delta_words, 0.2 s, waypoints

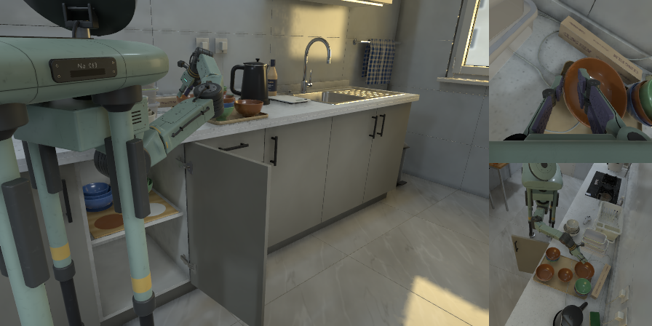R -285 224 1580, -47 67 57, 53 -30 79, 25. Base. Camera 1150, 1 34 94, 100 -2 0

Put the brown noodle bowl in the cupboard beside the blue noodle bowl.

R left 8 down 17 away 5 B499500500
